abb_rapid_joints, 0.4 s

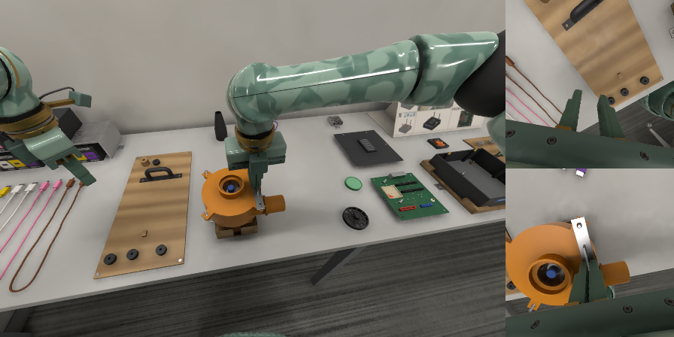R joints 116 13 -103 100 130 -94 103, 451 -6 947, 1 -2 -100, 17 -98 2, 2. L joints 101 73 -80 115 138 -124 47, 437 358 983, -1 -1 -100, -62 -78 1, 25. Torso joints 258. Base. Head 0 48. Camera 179 0 1291, 67 0 -74, 0 -100 0
T_ROB_R: MoveAbsJ [115.9,12.5,-103.3,99.8,130.3,-94.4,103.0], vmax, fine, tool0;
T_ROB_R: g_MoveTo 1.9;
T_ROB_L: MoveAbsJ [101.2,72.5,-79.5,114.8,138.2,-123.7,47.2], vmax, fine, tool0;
T_ROB_L: g_MoveTo 24.8;
Set_torso [258.0];
Set_base [0.0,0.0,0.0];
Set_head [0.0,47.9];

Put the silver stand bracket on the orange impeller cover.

T_ROB_R: MoveAbsJ [118.4,13.3,-102.5,100.1,133.7,-96.0,102.8], vmax, fine, tool0;
T_ROB_R: g_MoveTo 13.9;
T_ROB_L: MoveAbsJ [95.2,64.9,-77.5,107.3,131.2,-120.3,32.0], vmax, fine, tool0;
T_ROB_L: g_MoveTo 27.8;
Set_base [0.1,0.0,0.0];
